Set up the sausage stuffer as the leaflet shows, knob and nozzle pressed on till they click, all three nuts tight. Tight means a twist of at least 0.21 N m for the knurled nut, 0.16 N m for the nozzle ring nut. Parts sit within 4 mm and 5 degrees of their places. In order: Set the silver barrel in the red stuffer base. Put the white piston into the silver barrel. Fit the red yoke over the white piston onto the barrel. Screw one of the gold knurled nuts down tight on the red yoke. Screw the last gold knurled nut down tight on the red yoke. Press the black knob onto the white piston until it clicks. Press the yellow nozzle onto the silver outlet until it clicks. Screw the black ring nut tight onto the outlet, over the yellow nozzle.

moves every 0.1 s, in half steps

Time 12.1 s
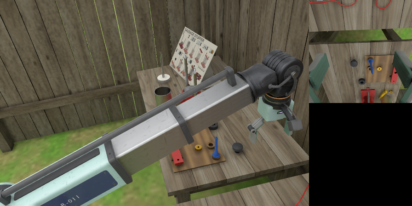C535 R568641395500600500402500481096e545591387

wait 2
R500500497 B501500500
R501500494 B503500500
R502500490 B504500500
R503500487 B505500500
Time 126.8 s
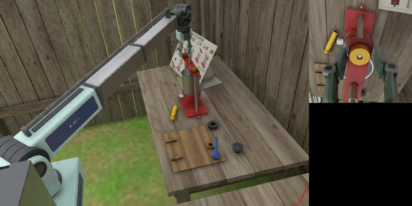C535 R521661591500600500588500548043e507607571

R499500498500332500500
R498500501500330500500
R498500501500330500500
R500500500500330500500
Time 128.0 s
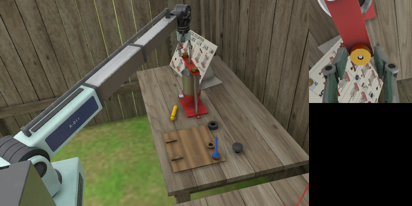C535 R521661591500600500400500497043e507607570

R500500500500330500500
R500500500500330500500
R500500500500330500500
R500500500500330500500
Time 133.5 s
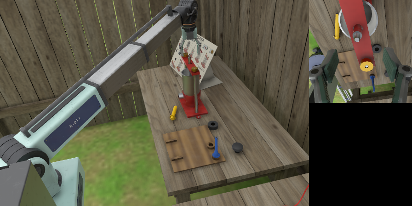C535 R526648561500600501600500499070e511596544

R531510360498508501500
R536520363498510501500
R540530365498510501500
R544542367499510498500
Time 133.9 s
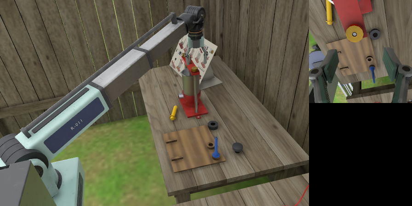C535 R532651540499600500600501494070e515598524

R547552370499508498500
R550564375499508498500
R554572379500508500500
R558580384500510500500
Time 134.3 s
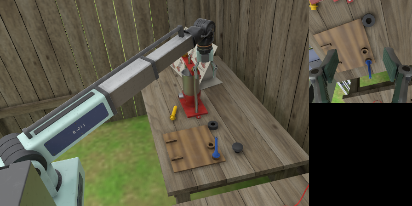C535 R540661521500600500599500489070e520606507

R560586390500510500500
R562590396500510500500
R563596400500510500500
R563600403500510500500
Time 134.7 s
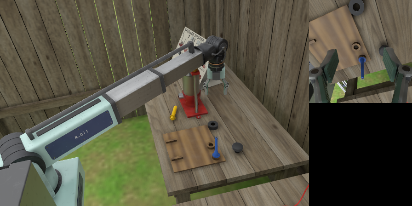C535 R549675505500600500599500484070e528618492

R562604404499510498500
R561604407499510498500
R560606408499508498500
R558608410500508500500
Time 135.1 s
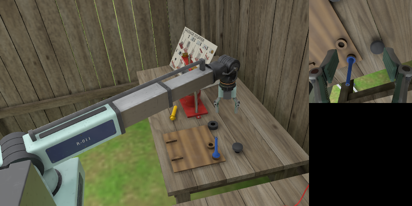C535 R559691490500600500598500479070e537632479

R555610412
R547610418500504500500
R539604427
R524588447
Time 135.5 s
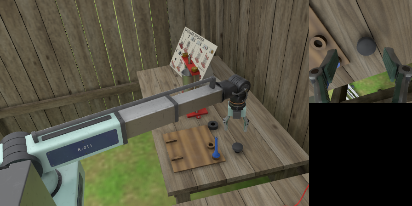C535 R566708478500600500597500477070e544647468

R512566464
R503542482
hold
hold
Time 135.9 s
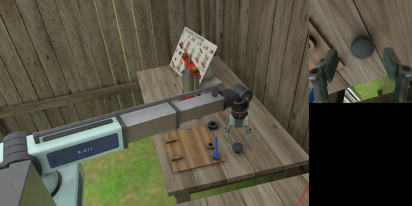C535 R567715475500600500597500477070e545655464

hold
hold
R501512492
R499524483
R499546480
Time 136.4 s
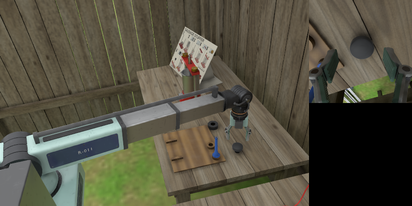C535 R567716474500600500597500477070e545656463

R498558481
R498560488
R499548493
R500532497
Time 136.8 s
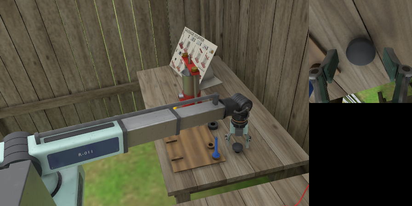C535 R567724471500600500597500477070e545663461

hold
R500506500
hold
hold
R500500500500502500460
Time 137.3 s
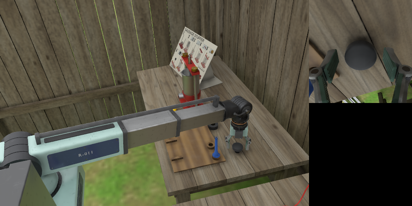C535 R567727471500600500597500477070e545665461

R500500500500502500460
R500500500500500500460
hold
R500500500500500500460
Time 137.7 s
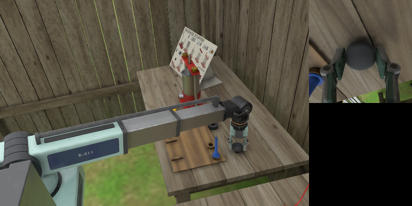C535 R567726471500600500597500477047e545665461

R500500500500500500490
R500498500500500500490
R500486500500500500490
R498470501
R495450509
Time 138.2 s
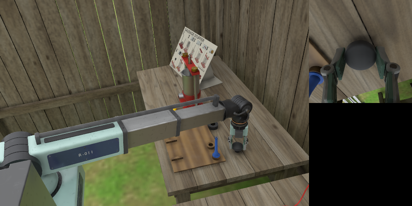C535 R567725471500600500597500476046e545664461

R491434520
R481416543
R473400565
R466390582
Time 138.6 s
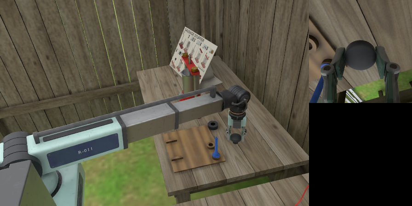C535 R565713476500600500597500476046e542654465

R460388594
R458388598
R456388602
R456390602
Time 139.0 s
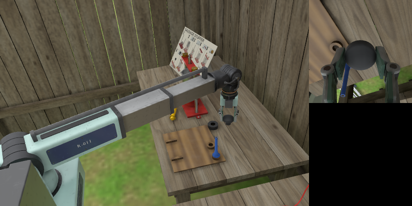C535 R559696491500600500597500476046e537639478

R455392603
R455392603
R455394603
R453394604
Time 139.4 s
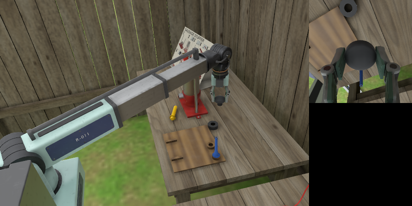C535 R552680507500600500597500476046e531624492

R454394606
R454394606
R453394607
R454396609
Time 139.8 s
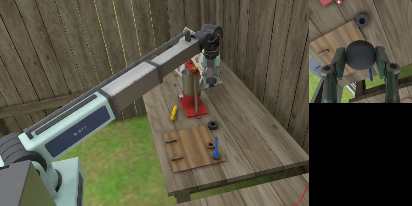C535 R545663523500600500597500476046e526610507

R454398609
R453400610
R452404613
R449408615
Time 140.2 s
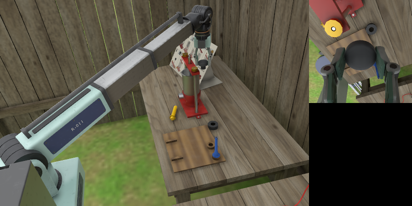C535 R538648540500600500597500476046e520596522

R449414618
R451426614
R453442607
R458466595
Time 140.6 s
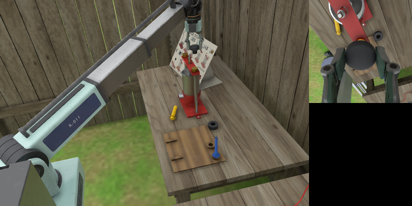C535 R530636557500600500597500476046e514585539

R466492579
R475522558
R483546539
R490554523
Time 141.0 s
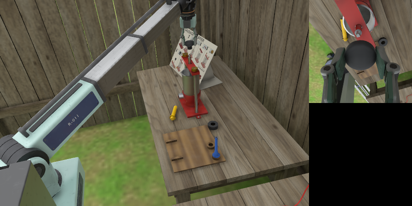C535 R525637568500600500597500476046e511585549

R494550512
R498536504
hold
hold
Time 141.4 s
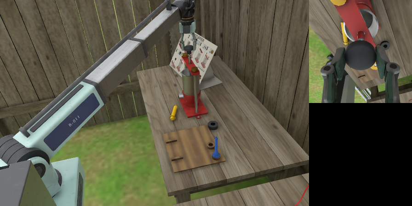C535 R525643570500600500597500476046e510591550

hold
hold
R502502499
R502504499
R502510499
